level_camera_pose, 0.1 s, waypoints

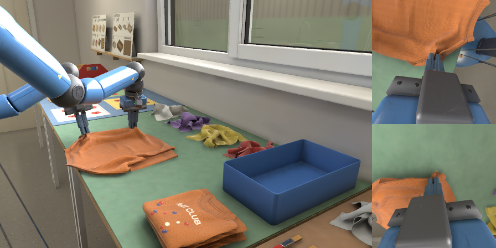R -216 384 1142, -11 98 16, 84 1 54, 4. L -378 376 1042, 26 93 -25, -83 8 -55, 5. Base. Camera 1209, 0 32 95, 100 0 0
R446596536489598516584501554004 L406594511526593475417508445005 B500500500

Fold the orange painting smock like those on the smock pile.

R447595534485596522584501554001 L407593509526595482417512445003
